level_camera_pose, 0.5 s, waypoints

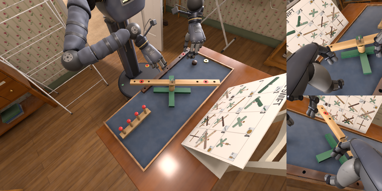R 19 531 526, 24 96 16, 55 0 -83, 46, tips 15 17 124, 24 77 125, 6 77 125, -10 40 66, -22 40 59. L 164 488 540, -21 97 -11, -23 6 97, 46, tips 15 -16 124, 24 -77 125, 7 -77 125, -10 -40 66, -21 -39 59. Base. Camera 659, -12 85 52, 99 14 0
R505633381524596516555500417046t500500500i500500500m500500500r500500500l500500500 L541622385479597489477506597046t500500500i500500500m500500500r500500500l500500500 B500500500

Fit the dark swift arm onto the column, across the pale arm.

R503648383522595521569500428046l500500499 L531637404480596480438504578046l500501500
